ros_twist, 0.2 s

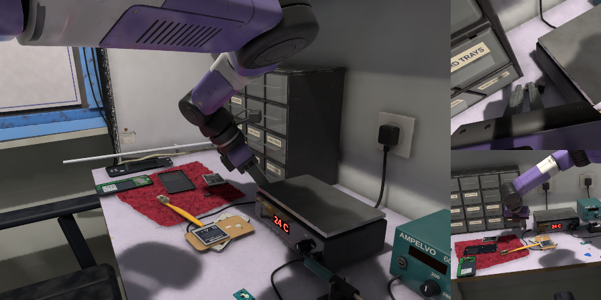R 841 389 27, 54 -19 -82, -33 -95 0, 15. Camera 442 -221 367, 40 86 -31, 90 -44 -3

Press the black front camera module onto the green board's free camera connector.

twist: {linear: {x: 0.016, y: -0.006, z: -0.016}, angular: {x: 0.00, y: 0.00, z: 0.00}}
gripper: {position: 0.015}
